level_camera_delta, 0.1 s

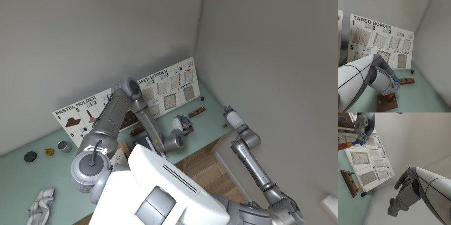R 333 967 531, -2 58 81, -64 -63 43, 16, tips 16 28 122, 17 74 124, 7 47 80, -11 44 71. L 114 1000 478, 67 64 37, 50 -2 -87, 0, tips 17 -41 134, 17 -63 135, 7 -49 69, -11 -46 62. Base. Camera 1139, 0 88 47, 100 0 0

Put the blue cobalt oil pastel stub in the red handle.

R500500500500500500501t500500500i500500500m500500500r500500499 L500503500t500494499i501506498m500500500r500500499 B500500500
